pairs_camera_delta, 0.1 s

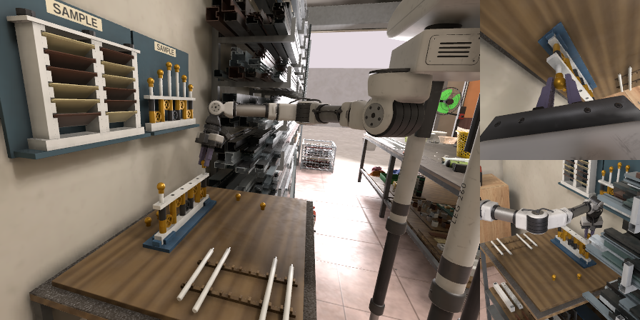R -146 11 975, -23 97 -2, 79 17 -59, 21. Base. Camera 447, 4 -97 -24

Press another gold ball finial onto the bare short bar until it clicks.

position x=+0 y=+2 z=+0 rotation rx=+0.4 ry=+0.6 rz=-0.2 grip=+12 | base forward=+0 left=+0 turn_left=+0.0
